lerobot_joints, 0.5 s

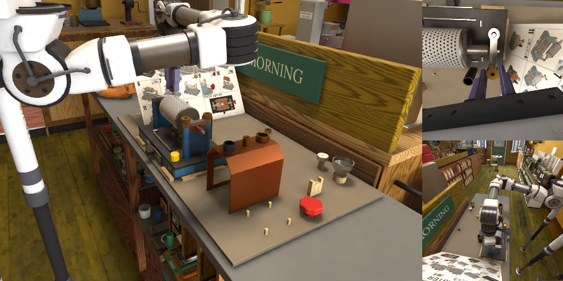R joints 2 96 -85 111 -83 93 -102, 512 376 184, 0 0 -100, -52 86 0, 23. Torso joints 663. Base. Camera 395 -601 494, 22 86 -46, 97 -24 2
{"j1.pos": 1.6, "j2.pos": 96.2, "j3.pos": -84.7, "j4.pos": 110.6, "j5.pos": -82.6, "j6.pos": 92.6, "j7.pos": -101.7, "grip.pos": 21, "t1.pos": 663.2, "forward.pos": 0.0, "left.pos": 0.0, "turn_left.pos": 0.0}

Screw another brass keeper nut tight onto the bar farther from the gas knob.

{"j1.pos": 1.7, "j2.pos": 95.5, "j3.pos": -85.8, "j4.pos": 110.9, "j5.pos": -83.5, "j6.pos": 91.8, "j7.pos": -101.6, "grip.pos": 0, "t1.pos": 663.3, "forward.pos": -0.1, "left.pos": 0.0, "turn_left.pos": 0.0}
